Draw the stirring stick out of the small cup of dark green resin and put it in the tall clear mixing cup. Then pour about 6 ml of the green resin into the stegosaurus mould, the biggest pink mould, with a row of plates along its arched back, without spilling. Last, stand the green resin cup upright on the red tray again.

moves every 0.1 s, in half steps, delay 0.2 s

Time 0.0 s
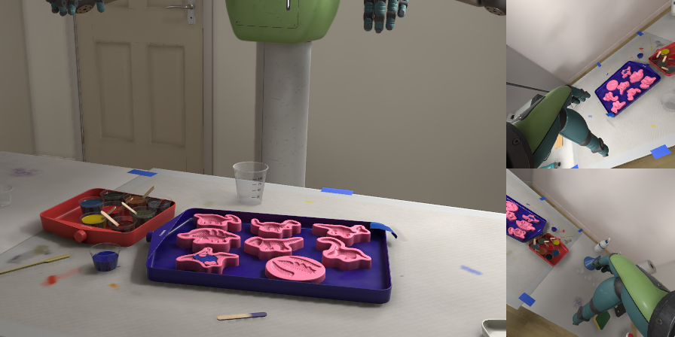C517 R419514556500600500471500404096t515488623i521606624m504606625r487607622l472604602e391510645 L552514507499600500530501596096t515512623i521394624m504394625r487393622l472396602e629502567

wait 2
Li501500500r500511501l500502501
Li502500500m501500500r500542494l502524507
Lm502500500r502564467l506554496
Lr503552448l507562468
Li501500500r502525456l504538454
Ll502512462
Lr500500495l500500484
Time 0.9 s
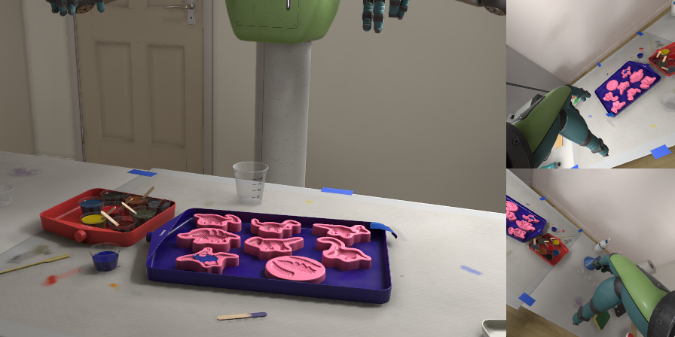C517 R419514556500600500471500404096t515488623i521606624m504606625r487607622l472604602e391510645 L552514507499600500530501596096t515512623i523394624m506394625r490461575l478462577e629502567

Li500502501r500499495l501500494
L491506498500502500500t500494501i500509501m500506500
L477514494499508502500t500489501i500514501m500512500
L456526488497514500500t500489501i500512500m500512500
L437538483494520501500t500487500i500510499m500512500
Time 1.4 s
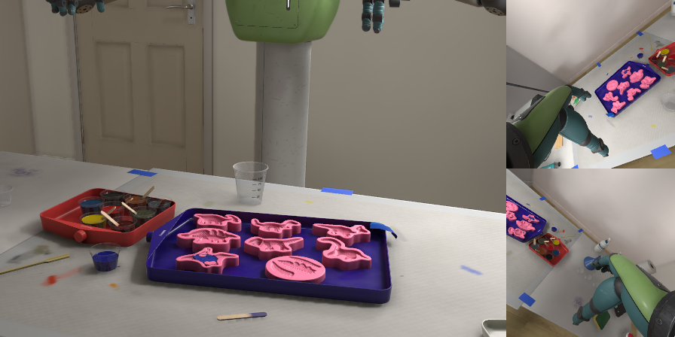C517 R419514556500600500471500404096t515488623i521606624m504606625r487607622l472604602e391510645 L550516506499600499532501595090t515507624i524404626m506400625r490460567l479461559e627504566

L422546478494526501500t500487500i500511500m500512500
L417550479494528501500t500487500i500512500m500512500
L412552478495528503500t500487500i500513500m500512500
L415550478495528503500t500489500i500512500m500512500
L415550478493530502500t500490500i500512500m500512500
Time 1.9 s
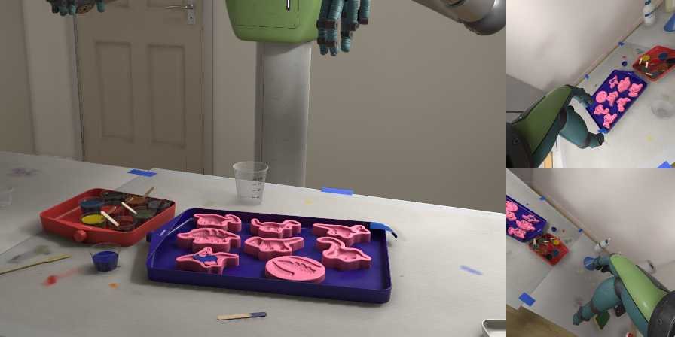C517 R419514556499600500471500404096t515488623i521606624m504606625r487607622l472604602e391510645 L528528500497600495554506584053t515487624i523422625m506419625r490460567l479461559e613516558

L414552477493530502500t500491500i500511500m500512500
L412552478493528502500t500491500i500505500m500510500
L415552478493528502500t500491500i500504500m500505500
L414552477493528502500t500497500m500503500
L414552477493528502500t500499500i500501500
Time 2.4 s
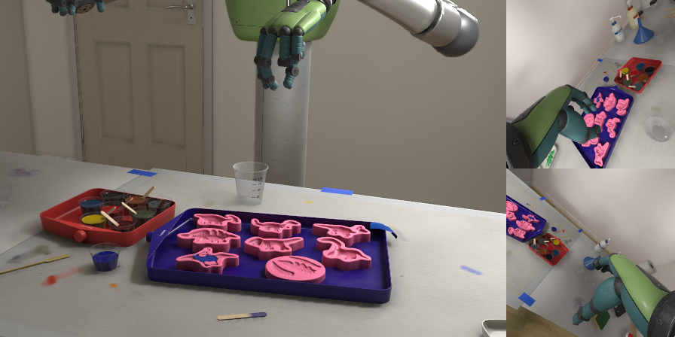C517 R419514556499600500471500404096t515488623i521606624m504606625r487607622l472604602e391510645 L507540495494599491573510568025t515474624i524435625m506434625r490460567l479461559e596525554

L415550478493528502500t500495499i500504499m500505499r500500499
L414552477493530502500t500498500i500501500m501501500
L415552478495528503500t500495499i500502499m500502499
L414552477495528503500t500501500i500498500m500498500
L418550478493526502500
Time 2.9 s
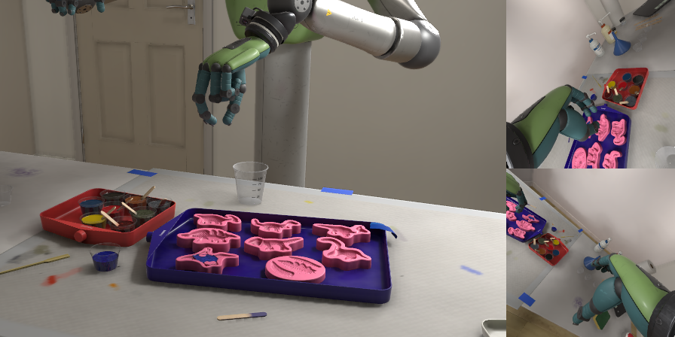C517 R419514556499600500471500404096t515488623i521606624m504606625r487607622l472604602e391510645 L483554489490599488588515545016t515469624i524438625m506438625r490460566l479461559e575529551

L428548481496520502500
L439544484496514502500
L450538488496510502500
L460532489499506502500
L463534488500504500500
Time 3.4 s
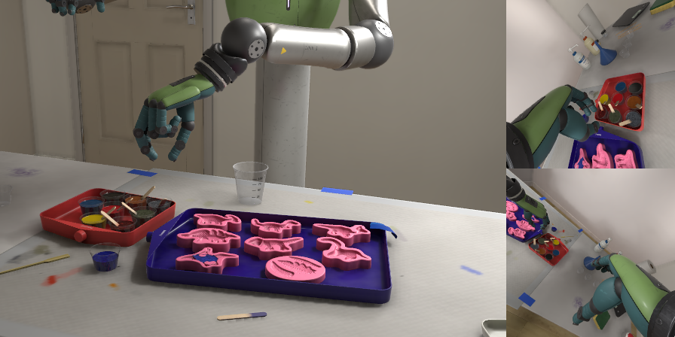C517 R419514556499600500471500404096t515488623i521606624m504606625r487607622l472604602e391510645 L462567484486598486595518526019t515470624i524437625m506436625r490460566l479461559e554528550

L466530491
L474526494
L485516496
L494508498
hold
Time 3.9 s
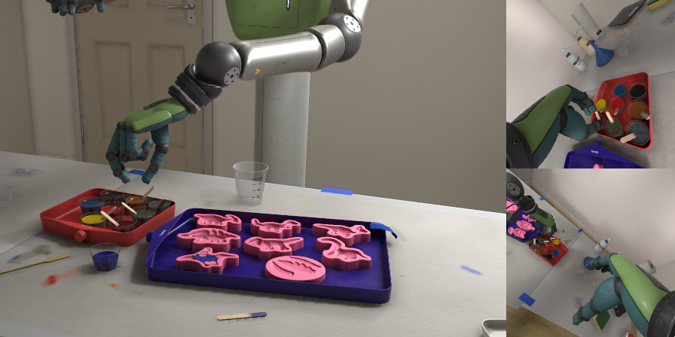C517 R419514556499600500471500404096t515488623i521606624m504606625r487607622l472604602e391510645 L453576481485598486596518524019t515470624i524437625m506436625r490460566l479461559e541525552

hold
L500500500
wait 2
L493502505499502502500
L490504510499506502500
L487510513502506501500
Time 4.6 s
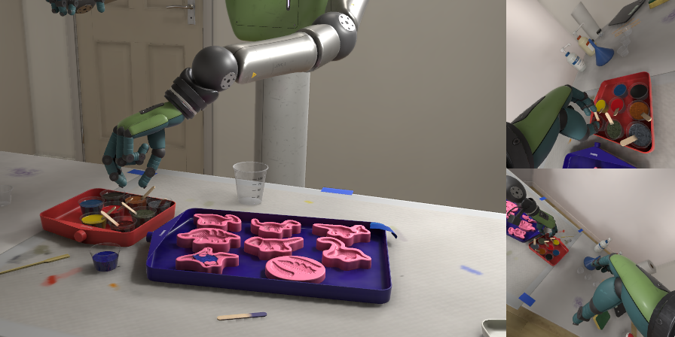C517 R419514556500600500471500404096t515488623i521606624m504606625r487607622l472604602e391510645 L452576482484598486596518522019t515470624i524437625m506436625r490460566l479461559e541525552

L487516510502506501500
L486522512500506503500
L488526511499506502500
L495528506
L499526502
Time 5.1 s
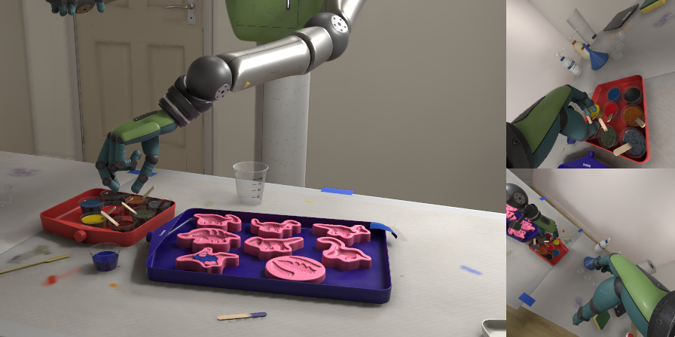C517 R419514556499600500471500404096t515488623i521606624m504606625r487607622l472604602e391510645 L449581485483598487597519517019t515470624i524437625m506436625r490460566l479461559e536526554

L502522501
L503518500
L505510497
L507502495
L505500497
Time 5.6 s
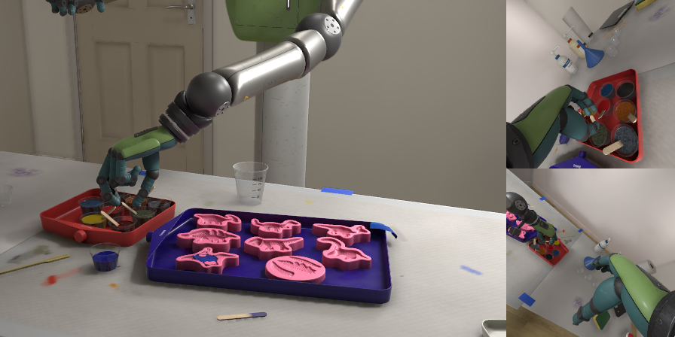C517 R419514556500600500471500404096t515488623i521606624m504606625r487607622l472604602e391510645 L450587485483598487597519517019t515470624i524437625m506436625r490460566l479461559e534526555

hold
hold
L507500501502500501500t500498500i500501500m500502500
L513500500503500500500t500496500i500503500m500504500
L518496499i500504500m500504500
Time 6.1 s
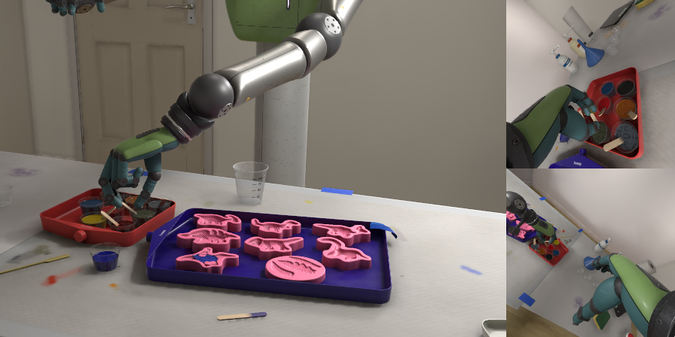C517 R419514556500600500471500404096t515488623i521606624m504606625r487607622l472604602e391510645 L451587484482598487597520517017t515469624i524437625m506437625r490460566l479461559e535526555

L518490499t500496500m500504500
L520490501t500497500i500504500m500504500
L517490501t500497500i500504500m500504500
L513490503t500497500i500504500m500505500
L509488502t500497500i500504500m500505500
